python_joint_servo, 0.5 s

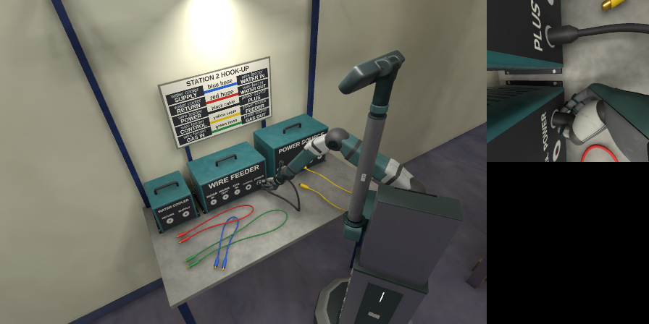R joints -80 57 90 -6 159, 185 698 929, -4 97 -25, 24 -24 -94, 20, tips 13 32 123, 24 66 126, 5 67 124. Torso joints 722. Base. Camera -875 186 1977, 69 41 -59, 44 -89 -10
arm.servo_j([-1.396, 0.988, 1.566, -0.106, 2.781])
arm.gripper.move(0.020)
arm.move_thumb(0.013, 0.032, 0.123)
arm.move_index(0.024, 0.066, 0.126)
arm.move_middle(0.005, 0.067, 0.124)
torso.move(0.722)
base.move(0.000, 0.000, 0.000)

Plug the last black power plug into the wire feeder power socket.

arm.servo_j([-1.401, 0.984, 1.587, -0.136, 2.779])
arm.gripper.move(0.005)
arm.move_thumb(0.020, 0.067, 0.106)
arm.move_index(0.019, 0.034, 0.112)
arm.move_middle(0.005, 0.056, 0.120)
base.move(0.000, 0.000, -0.001)
